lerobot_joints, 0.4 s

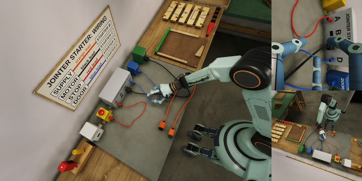R joints 19 32 118 -72 -53 81, 555 -3 112, 67 55 -50, 74 -46 49, 47, tips 0 -32 147, 27 16 147, -27 16 146. Torso joints 281. Base. Camera 415 275 908, 29 -31 -91, -87 -48 -11
{"j1.pos": 18.9, "j2.pos": 32.3, "j3.pos": 118.1, "j4.pos": -72.0, "j5.pos": -52.6, "j6.pos": 81.2, "grip.pos": 33, "thumb_x.pos": 0.0, "thumb_y.pos": -31.5, "thumb_z.pos": 146.5, "index_x.pos": 27.1, "index_y.pos": 15.9, "index_z.pos": 146.6, "middle_x.pos": -26.9, "middle_y.pos": 15.8, "middle_z.pos": 146.3, "t1.pos": 281.3, "forward.pos": 0.0, "left.pos": 0.0, "turn_left.pos": 0.0}

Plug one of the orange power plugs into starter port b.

{"j1.pos": 20.2, "j2.pos": 30.6, "j3.pos": 118.3, "j4.pos": -91.9, "j5.pos": -56.6, "j6.pos": 85.0, "grip.pos": 33, "thumb_x.pos": 0.0, "thumb_y.pos": -31.6, "thumb_z.pos": 146.5, "index_x.pos": 27.2, "index_y.pos": 16.0, "index_z.pos": 146.6, "middle_x.pos": -26.9, "middle_y.pos": 16.0, "middle_z.pos": 146.2, "t1.pos": 281.3, "forward.pos": 0.1, "left.pos": 0.0, "turn_left.pos": 0.0}
